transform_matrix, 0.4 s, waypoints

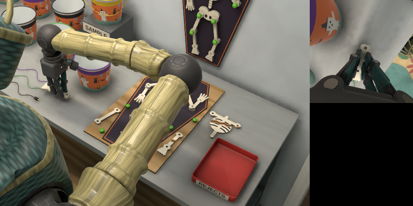R 458 386 42, 0 0 -100, -95 -32 0, 12. Camera -102 -589 1057, 53 47 -70, 70 -71 5
matrix: 0.316 -0.949 0.001 0.458 -0.949 -0.316 0.001 0.386 -0.001 -0.001 -1.000 0.042; gripper: 0.012

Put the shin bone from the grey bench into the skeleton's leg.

matrix: 0.542 -0.840 0.000 0.470 -0.840 -0.542 0.004 0.342 -0.003 -0.002 -1.000 0.066; gripper: 0.000
